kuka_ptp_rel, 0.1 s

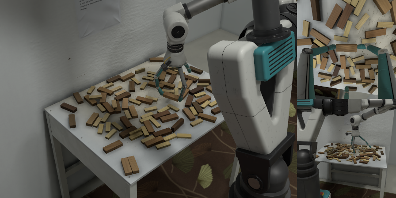R joints 116 57 -122 108 -97 67 -110, 524 -264 46, 2 -6 -100, 95 -30 4, 139, tips 0 -44 200, 38 23 200, -119 69 177. Torso joints 142. Base. Camera -222 681 881, 55 -59 -59, -73 -69 1

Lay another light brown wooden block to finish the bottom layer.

PTP_REL {A1 -0.71, A2 -3.46, A3 0.73, A4 1.62, A5 -0.14, A6 0.50, A7 8.24}
GRIP(124.0)
